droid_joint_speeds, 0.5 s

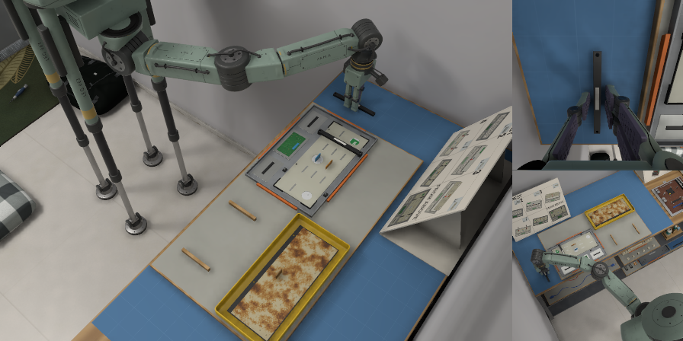R joints -16 99 -89 46 95 -97 -125, 756 430 20, 0 0 -100, 12 -99 0, 25. Torso joints 568. Camera 1366 -527 1165, -44 39 -80, 69 72 -3

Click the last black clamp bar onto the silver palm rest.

[0.00, 0.00, 0.00, 0.01, 0.00, 0.00, 0.01, 1.00, 0.000]
